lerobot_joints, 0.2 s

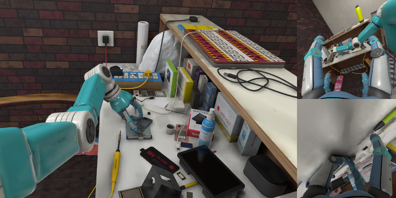R joints 56 22 12 41 -29 -91 84, 591 -537 14, -4 -63 -77, -8 -77 63, 1, tips 0 -2 119, 75 0 121, 0 12 125, -78 0 120. L joints 37 45 -15 137 -82 46 -86, 338 62 326, 8 -99 -7, -95 -10 31, 126, tips 0 73 123, 73 0 123, 0 -73 123, -73 0 123. Torso joints 363. Camera -131 -443 528, 85 -16 -51, -14 -99 7
{"right_j1.pos": 55.9, "right_j2.pos": 21.6, "right_j3.pos": 12.2, "right_j4.pos": 40.8, "right_j5.pos": -29.2, "right_j6.pos": -91.4, "right_j7.pos": 83.7, "right_grip.pos": 1, "right_thumb_x.pos": 0.0, "right_thumb_y.pos": -2.2, "right_thumb_z.pos": 119.2, "right_index_x.pos": 75.4, "right_index_y.pos": 0.0, "right_index_z.pos": 121.4, "right_middle_x.pos": 0.0, "right_middle_y.pos": 11.9, "right_middle_z.pos": 124.6, "right_ring_x.pos": -77.9, "right_ring_y.pos": 0.0, "right_ring_z.pos": 120.4, "left_j1.pos": 37.2, "left_j2.pos": 45.4, "left_j3.pos": -14.7, "left_j4.pos": 136.7, "left_j5.pos": -81.9, "left_j6.pos": 46.0, "left_j7.pos": -85.5, "left_grip.pos": 100, "left_thumb_x.pos": 0.0, "left_thumb_y.pos": 72.7, "left_thumb_z.pos": 123.1, "left_index_x.pos": 72.8, "left_index_y.pos": 0.0, "left_index_z.pos": 123.1, "left_middle_x.pos": 0.0, "left_middle_y.pos": -72.8, "left_middle_z.pos": 123.1, "left_ring_x.pos": -72.8, "left_ring_y.pos": 0.0, "left_ring_z.pos": 123.1, "t1.pos": 362.8}

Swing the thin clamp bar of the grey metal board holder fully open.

{"right_j1.pos": 51.5, "right_j2.pos": 20.5, "right_j3.pos": 11.6, "right_j4.pos": 46.4, "right_j5.pos": -30.0, "right_j6.pos": -89.4, "right_j7.pos": 86.3, "right_grip.pos": 0, "right_thumb_x.pos": 0.0, "right_thumb_y.pos": 17.8, "right_thumb_z.pos": 103.2, "right_index_x.pos": 75.1, "right_index_y.pos": 0.0, "right_index_z.pos": 121.5, "right_middle_x.pos": 0.0, "right_middle_y.pos": -28.1, "right_middle_z.pos": 86.6, "right_ring_x.pos": -75.2, "right_ring_y.pos": 0.0, "right_ring_z.pos": 121.7, "left_j1.pos": 37.7, "left_j2.pos": 45.2, "left_j3.pos": -15.1, "left_j4.pos": 136.4, "left_j5.pos": -82.3, "left_j6.pos": 46.0, "left_j7.pos": -85.2, "left_grip.pos": 100, "left_thumb_x.pos": 0.0, "left_thumb_y.pos": 72.7, "left_thumb_z.pos": 123.1, "left_index_x.pos": 72.8, "left_index_y.pos": 0.0, "left_index_z.pos": 123.1, "left_middle_x.pos": 0.0, "left_middle_y.pos": -72.8, "left_middle_z.pos": 123.1, "left_ring_x.pos": -72.8, "left_ring_y.pos": 0.0, "left_ring_z.pos": 123.1, "t1.pos": 362.3}
